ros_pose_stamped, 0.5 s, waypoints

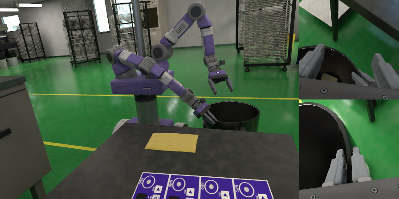R 177 507 488, 17 72 -67, 87 -42 -23, 15. L 152 559 675, 64 39 -67, 52 -86 0, 88. Camera 1396 664 1080, -86 -39 -33, -37 92 -11
right_pose: {position: {x: 0.1774, y: 0.5066, z: 0.4883}, orientation: {x: -0.798, y: -0.445, z: -0.276, w: 0.301}}
right_gripper: {position: 0.0154}
left_pose: {position: {x: 0.1520, y: 0.5589, z: 0.6754}, orientation: {x: -0.880, y: -0.244, z: -0.393, w: 0.110}}
left_gripper: {position: 0.0876}

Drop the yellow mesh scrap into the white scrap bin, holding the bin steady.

right_pose: {position: {x: 0.1774, y: 0.5050, z: 0.4854}, orientation: {x: -0.797, y: -0.447, z: -0.271, w: 0.302}}
right_gripper: {position: 0.0133}
left_pose: {position: {x: 0.3302, y: 0.4896, z: 0.6918}, orientation: {x: -0.901, y: -0.139, z: -0.407, w: 0.063}}
